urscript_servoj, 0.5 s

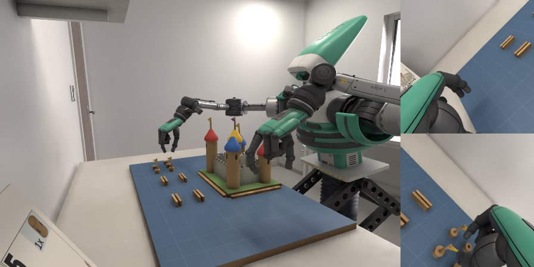R joints 99 41 -81 80 74 -58 19, 686 -148 109, 8 3 -100, 92 38 8, 11, tips 15 28 124, 15 66 125, 6 43 74, -10 40 66, -21 39 59. L joints 138 88 -108 122 81 -74 33, 483 341 171, 0 1 -100, -100 3 0, 70, tips 15 -4 124, 24 -89 125, 6 -90 126, -10 -40 66, -22 -39 60. Torso joints 186. Base. Camera 753 832 347, -20 -96 -18, -98 21 -3
servoj([1.7325, 0.7082, -1.4069, 1.3946, 1.2883, -1.0059, 0.3401]) # right
rq_move(226) # right
set_thumb([0.015, 0.028, 0.124]) # right
set_index([0.015, 0.066, 0.125]) # right
set_middle([0.006, 0.043, 0.074]) # right
set_ring([-0.010, 0.040, 0.066]) # right
set_little([-0.021, 0.039, 0.059]) # right
servoj([2.4054, 1.5413, -1.8763, 2.1215, 1.4076, -1.2950, 0.5772]) # left
rq_move(68) # left
set_thumb([0.015, -0.004, 0.124]) # left
set_index([0.024, -0.089, 0.125]) # left
set_middle([0.006, -0.090, 0.126]) # left
set_ring([-0.010, -0.040, 0.066]) # left
set_little([-0.022, -0.039, 0.060]) # left
set_torso([0.186])
set_base([0.000, 0.000, 0.0000])

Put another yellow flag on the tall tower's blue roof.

servoj([1.7211, 0.7100, -1.4093, 1.3974, 1.2787, -0.9939, 0.3458]) # right
rq_move(232) # right
set_thumb([0.015, 0.031, 0.124]) # right
set_index([0.014, 0.064, 0.125]) # right
rq_move(66) # left
set_ring([-0.010, -0.040, 0.065]) # left
set_little([-0.021, -0.039, 0.060]) # left
set_base([0.000, 0.000, -0.0002])
